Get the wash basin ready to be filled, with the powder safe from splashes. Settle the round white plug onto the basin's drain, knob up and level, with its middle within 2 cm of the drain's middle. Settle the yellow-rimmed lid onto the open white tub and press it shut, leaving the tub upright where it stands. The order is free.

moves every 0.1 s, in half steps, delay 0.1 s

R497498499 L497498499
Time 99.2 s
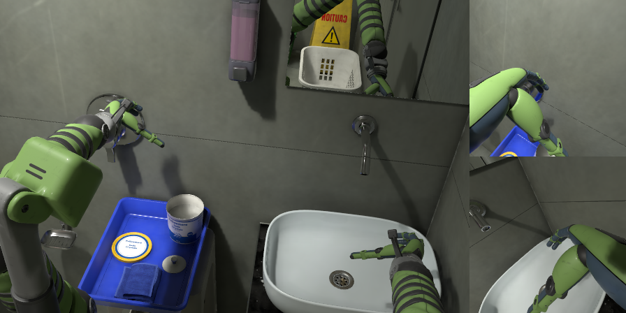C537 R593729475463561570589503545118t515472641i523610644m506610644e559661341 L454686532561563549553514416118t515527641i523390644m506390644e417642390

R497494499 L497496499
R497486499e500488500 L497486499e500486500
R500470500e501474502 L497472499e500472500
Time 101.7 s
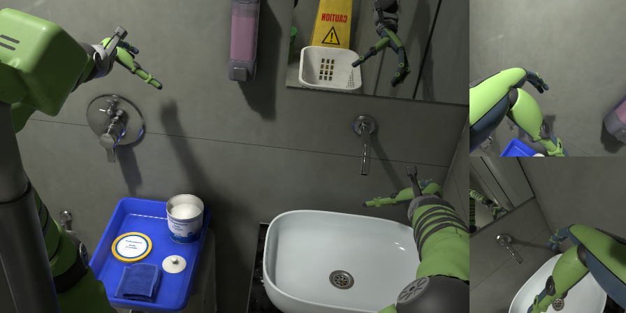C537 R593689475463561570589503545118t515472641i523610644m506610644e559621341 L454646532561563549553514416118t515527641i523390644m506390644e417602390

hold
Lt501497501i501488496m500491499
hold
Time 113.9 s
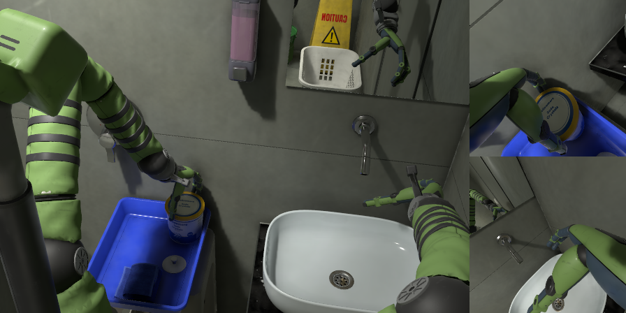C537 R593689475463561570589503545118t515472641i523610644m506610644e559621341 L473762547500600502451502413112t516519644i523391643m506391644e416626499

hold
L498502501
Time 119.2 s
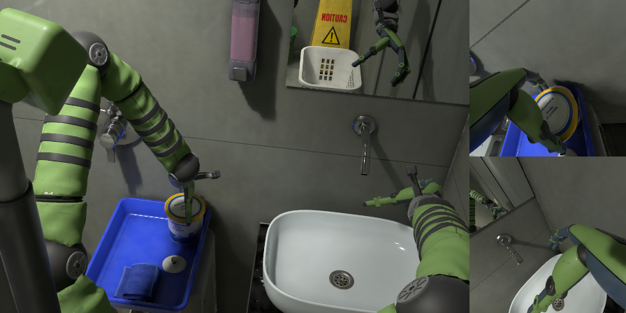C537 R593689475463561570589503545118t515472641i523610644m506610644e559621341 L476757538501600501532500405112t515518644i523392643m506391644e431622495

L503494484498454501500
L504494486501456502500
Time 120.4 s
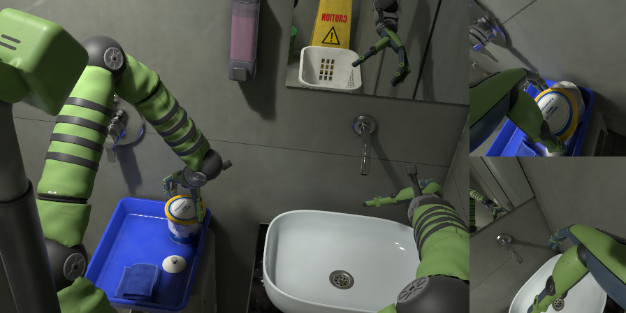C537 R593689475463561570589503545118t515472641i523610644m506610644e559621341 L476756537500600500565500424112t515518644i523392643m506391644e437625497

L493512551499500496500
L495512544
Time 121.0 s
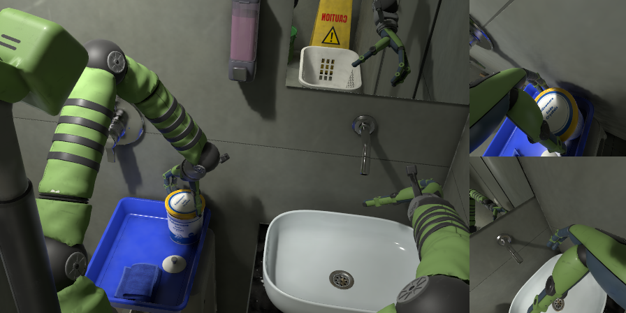C537 R593689475463561570589503545118t515472641i523610644m506610644e559621341 L475761546501600499565498424112t515518644i523392643m506391644e437629501

L499516498
L499512498
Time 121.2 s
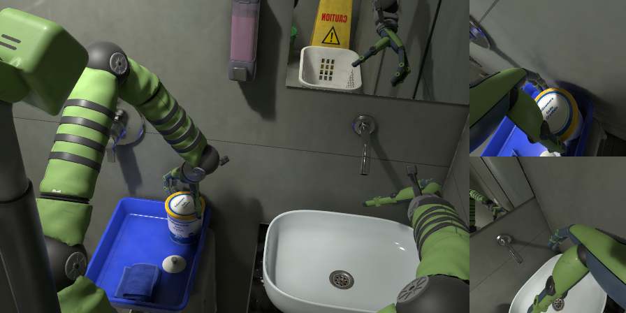C537 R593689475463561570589503545118t515472641i523610644m506610644e559621341 L475762546502600499565498424112t515518644i523392643m506391644e437630501

hold
L499506498500500500500
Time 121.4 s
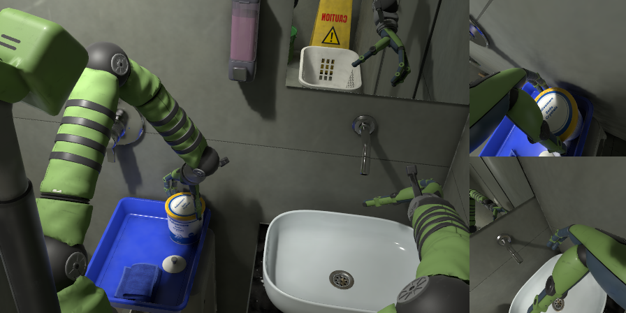C537 R593689475463561570589503545118t515472641i523610644m506610644e559621341 L475763546502600499565498424112t515519644i523392643m506391644e438631502

hold
hold
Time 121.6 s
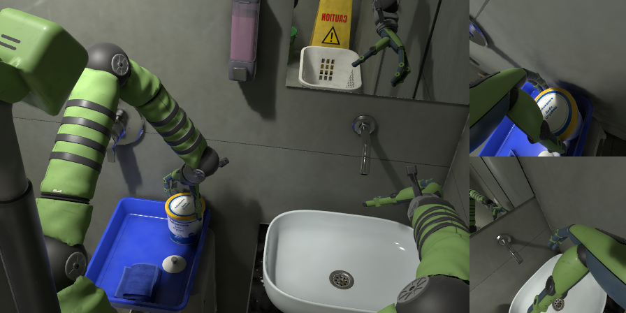C537 R593689475463561570589503545118t515472641i523610644m506610644e559621341 L475764546502600498565497424112t516519644i523392643m506391644e438631502

hold
L497502499t500487503i500509502m499504501
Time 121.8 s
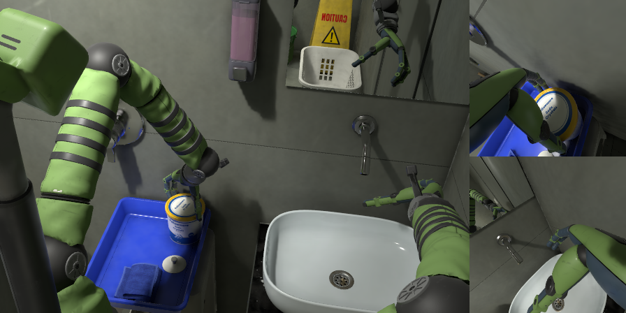C537 R593689475463561570589503545118t515472641i523610644m506610644e559621341 L475764546502600499565498424112t516519644i523392643m506391644e438631502

L497504499t500478504i499514502m499507501
L497506499t501470505i499520503m500510501
L499510498
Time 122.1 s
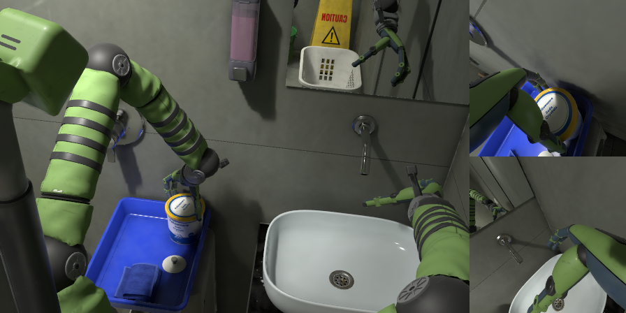C537 R593689475463561570589503545118t515472641i523610644m506610644e559621341 L475764546502600499565498424111t515518644i523392644m505392644e438631502

L497514497t501470504
L497516497
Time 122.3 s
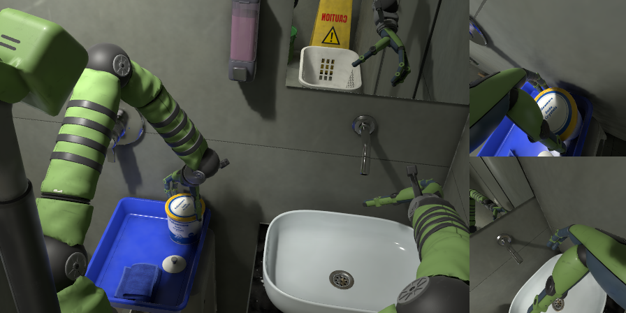C537 R593689475463561570589503545118t515472641i523610644m506610644e559621341 L476764546502600499565498424111t515518644i524392644m505392644e438631502

L497520497
L497522497
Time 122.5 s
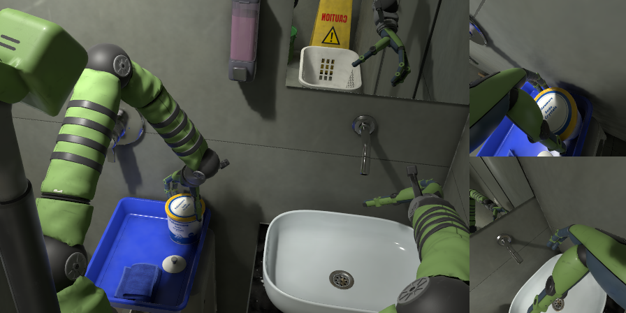C537 R593689475463561570589503545118t515472641i523610644m506610644e559621341 L476765546502600500565499424111t515518644i524392644m505391644e439632503

Lt500468504
L495518498
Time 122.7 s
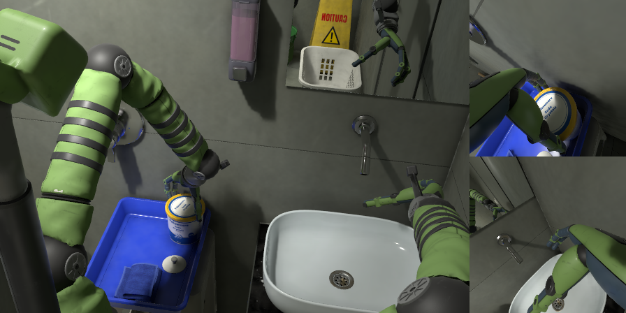C537 R593689475463561570589503545118t515472641i523610644m506610644e559621341 L476765546502600500565499424111t515518644i524392644m505391644e439632503

L495510498
L495504498
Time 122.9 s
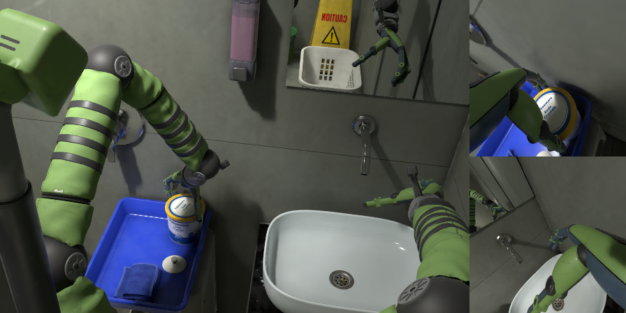C537 R594689475463561570589503545118t515472641i523610644m506610644e559621341 L476765546502600500565498424111t515518644i524392644m505391644e439632503

L495498498
L495496498
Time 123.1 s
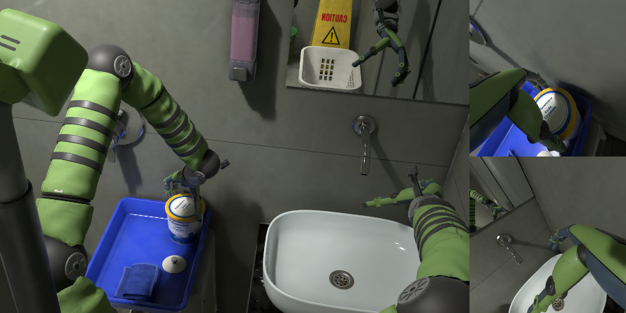C537 R594689475463561570589503545118t515472641i523610644m506610644e559621341 L476764546502600499565498424111t515517644i524392644m505391644e439632502

L495496498
hold
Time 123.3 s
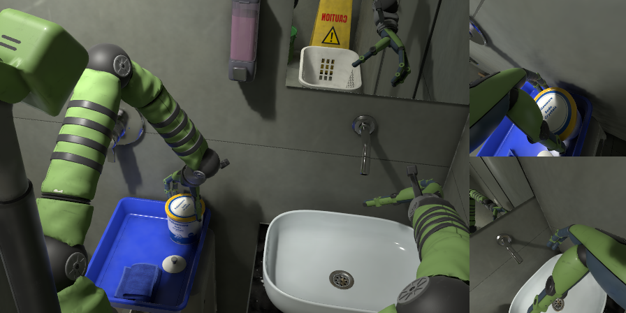C537 R593689475463561570589503545118t515472641i523610644m506610644e559621341 L476764546502600499565498424111t514517644i524392644m506391644e438631502

hold
hold
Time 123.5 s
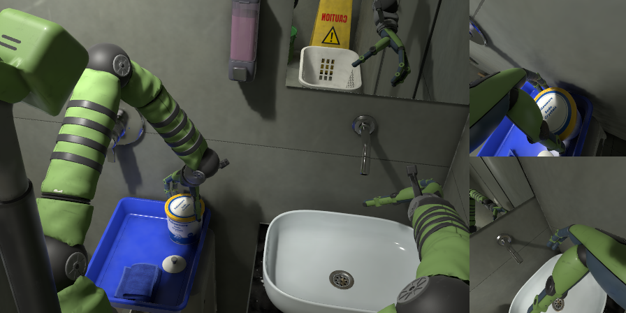C537 R593689475463561570589503545118t515472641i523610644m506610644e559621341 L475764546502600499565498424111t514517644i524392644m506391644e438631502

L497496499t501485503i499510501m500505500
L496496501t501500500i499500500m500500501
L496492501t500501500i500499500m500499500
L496488501t500501500i500499500
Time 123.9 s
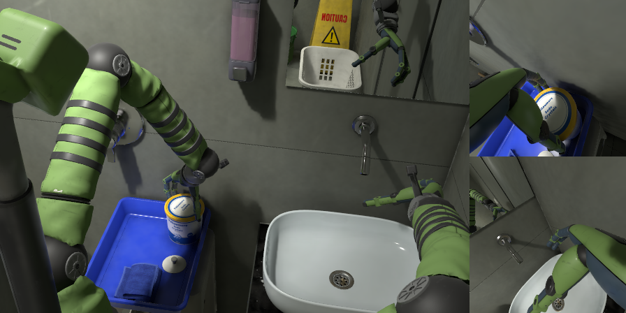C537 R593689475463561570589503545118t515472641i523610644m506610644e559621341 L475764546502600499565498424113t514519644i524391644m506390644e438631502

L496478501t499500500
L498468501
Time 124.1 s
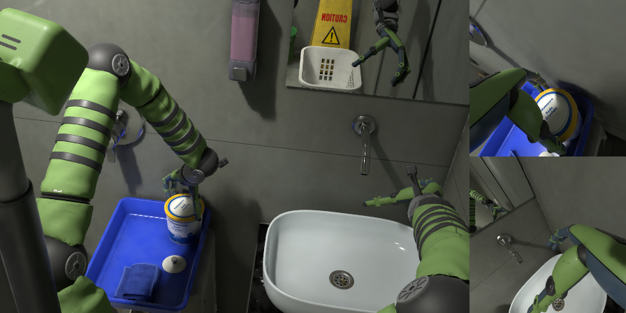C537 R593689475463561570589503545118t515472641i523610644m506610644e559621341 L475762547502600499565498424115t514520643i524390644m506390644e437630501

L498456501
L499450498t501505499
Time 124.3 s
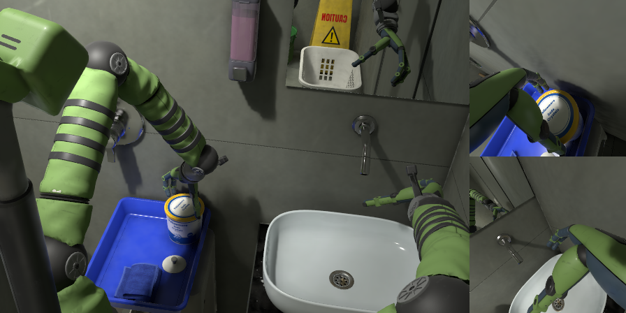C537 R593689475463561570589503545118t515472641i523610644m506610644e559621341 L475760547502600499565498424115t514520643i524390644m506390644e436628500

L499462498t501506498i499499500
Lt501506498
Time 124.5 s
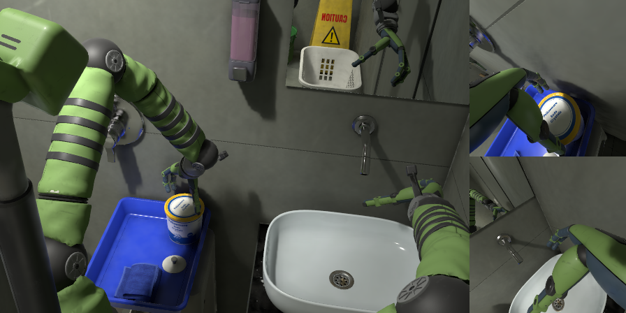C537 R593689475463561570589503545118t515472641i523610644m506610644e559621341 L475756547502600499565498424118t514523643i524390644m506390644e435626498

hold
Lt501502499
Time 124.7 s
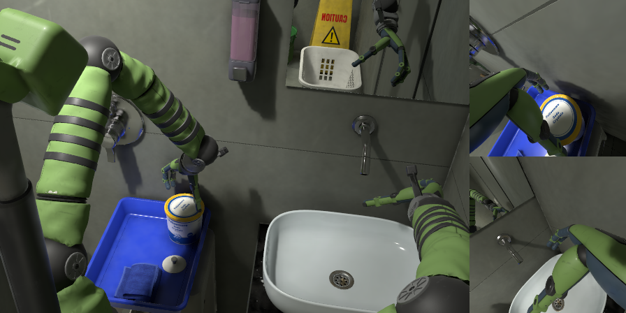C537 R593689475463561570589503545118t515472641i523610644m506610644e559621341 L475755547502600499565498424118t515526641i523389644m506390644e434626498

hold
Lt500501500
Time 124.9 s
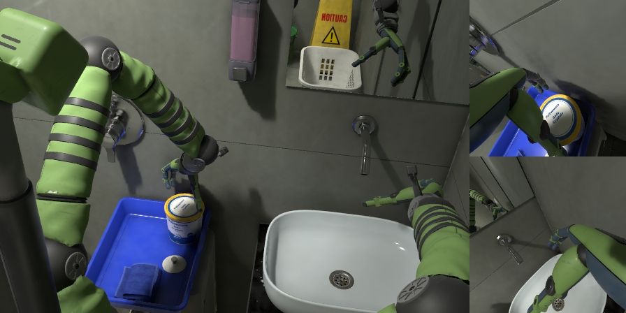C537 R593689475463561570589503545118t515472641i523610644m506610644e559621341 L475755547502600499565498424118t515528641i523389644m506390644e434626498

L499498498t500501500
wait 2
L497498486503496497500t500498501i500503500m501503500
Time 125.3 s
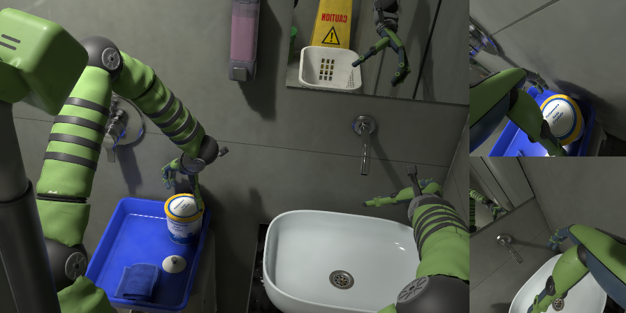C537 R593689475463561570589503545118t515472641i523610644m506610644e559621341 L475755547502600499565498424118t515528641i523389644m506390644e434626498

L494498470509492495500t500492502i500509500m501508500
L487498445517484490500t500489502i500512500m500511500e493486486
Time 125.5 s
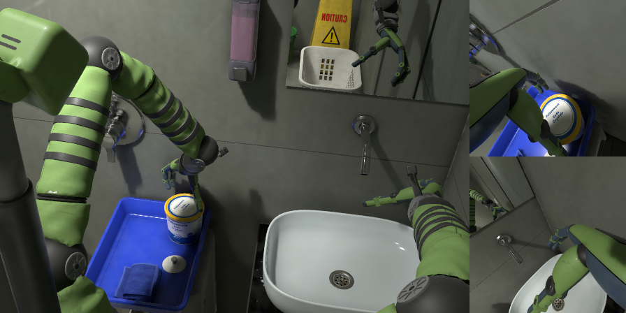C537 R593689475463561570589503545118t515472641i523610644m506610644e559621341 L474755544504600502567499426111t515522643i523396644m506396644e434625497

L481498424524478485500t500490502i500512500m500511500e496482482
L480500409529474481500t500492503i500512500m500512500
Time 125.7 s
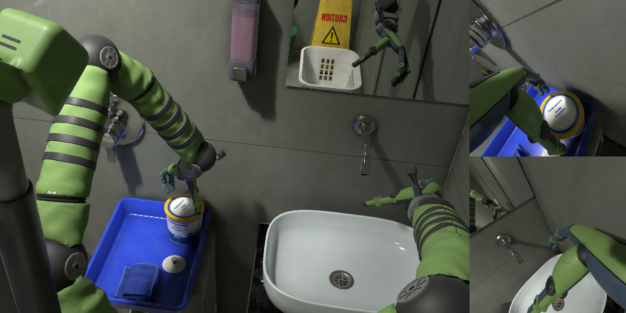C537 R593689475463561570589503545118t515472641i523610644m506610644e559621341 L473755540507599508571501429100t515517643i523402644m506401644e433623495

L482506407531474480500t500490500i500512500m500512500
L481514411531472480500t500493499i500512500m500512500
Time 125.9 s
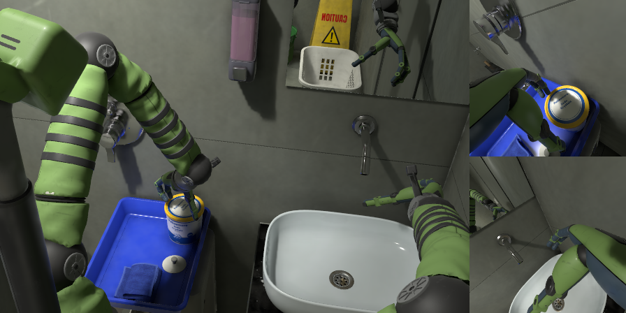C537 R593689475463561570589503545118t515472641i523610644m506610644e559621341 L472755532512598518576503435087t515511645i523410644m506409644e434622494

L481526418531472480500t500496498i500512500m500512500
L484538425531470480500t499495500i500512500m500512500
